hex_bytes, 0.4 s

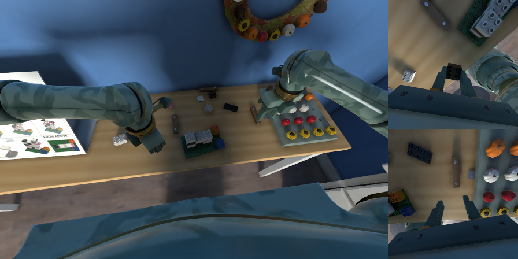R 268 437 293, 0 100 0, 96 0 28, 46. L -127 425 173, 1 100 0, 62 0 -78, 30. Base. Camera 529, 0 88 47, 100 0 0

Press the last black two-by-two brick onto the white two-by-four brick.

80080080080080080093CBDA97E5EE7FC801B04FF2800800800
